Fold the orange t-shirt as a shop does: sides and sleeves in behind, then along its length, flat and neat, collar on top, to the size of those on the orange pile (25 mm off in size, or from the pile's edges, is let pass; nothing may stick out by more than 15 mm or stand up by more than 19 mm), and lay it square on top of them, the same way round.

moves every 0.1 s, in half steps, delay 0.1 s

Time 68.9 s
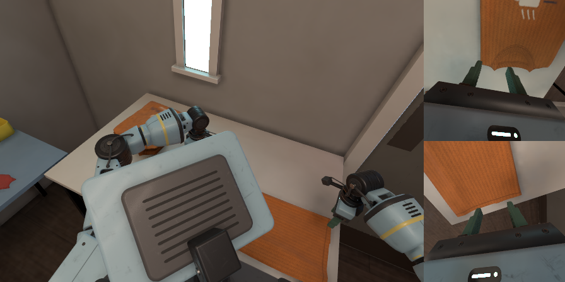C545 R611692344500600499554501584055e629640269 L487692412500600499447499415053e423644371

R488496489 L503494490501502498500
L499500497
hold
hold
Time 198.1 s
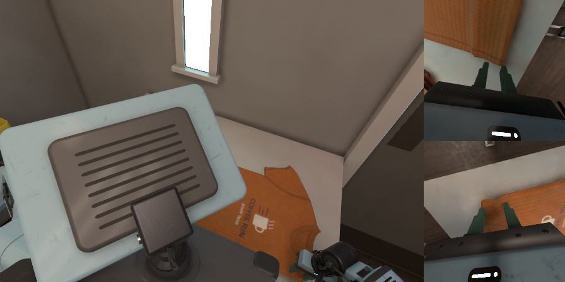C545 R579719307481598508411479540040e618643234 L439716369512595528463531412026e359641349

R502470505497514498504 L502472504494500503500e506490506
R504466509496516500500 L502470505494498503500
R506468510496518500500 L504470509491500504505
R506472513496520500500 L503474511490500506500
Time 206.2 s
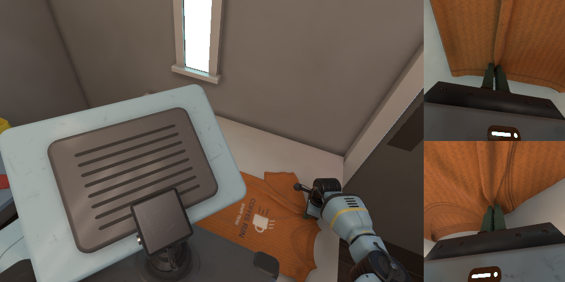C545 R605726364500600501540499592004e603654288 L468725420501600501461501408006e408648375

hold
R502508497 L498508496
R502506497 L498504496
R500500496 L496500495
R499494493 L495492497497500501495
R500484491 L495484497
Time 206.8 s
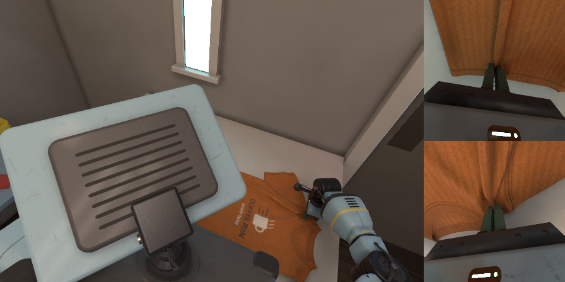C545 R605726363500600500540500592004e604654288 L467724419500600500461500408005e408648375

R500476491497500501500 L494476494
R499470490 L493472492499500502500
R498468487 L493470492
R495468484 L494470487
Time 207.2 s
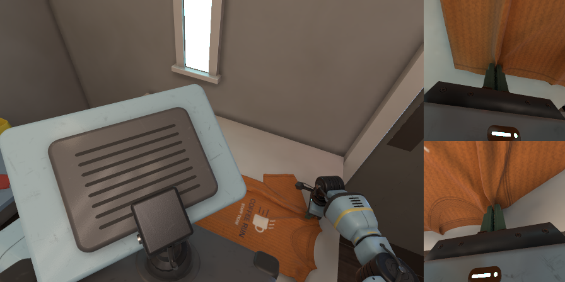C545 R604720361500600499540500592004e605652286 L466719418500600499460499408003e405646375

R492468482497500501500 L491468483497500501500
R490466478 L490466481
R489464475497500501500 L488464477496500502500
R487462467496500502500 L487460470
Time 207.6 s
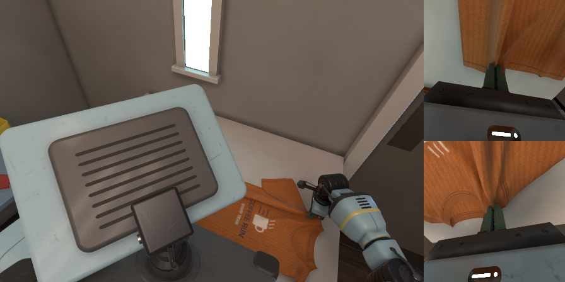C545 R603713357500600498540502592004e609648282 L464712414499600498461498408003e401642375

R484460463 L484460463496500502500e471474495
R482458460496500502500 L482460460
R481458457 L482458460496500502500
R483460458496500502500 L482458460495500502500
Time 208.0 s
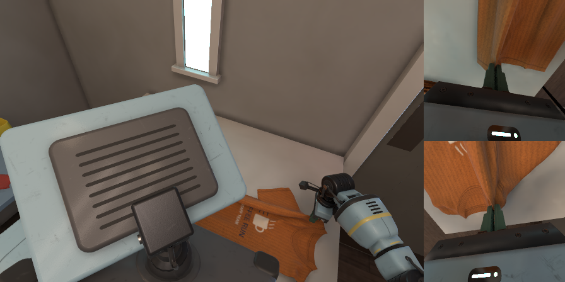C545 R599704349499600496540504592004e612645276 L461703406498600497461496408003e395637373

R483460458495500502500 L482460460
R482458460 L482458462496500502500
R481458461496500502500 L482458462
R483458461496500502500 L482458462496500502500
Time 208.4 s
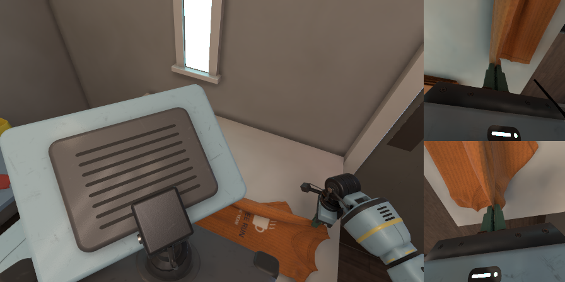C545 R595695340498600494540506592004e615641269 L457693398497600494461493408003e388634371

R483458461496500502500 L483458461495500502500
R482458460 L483458461
R483460458495500502500 L482458462497500501500e481478489
R483458458 L482460462496500502500
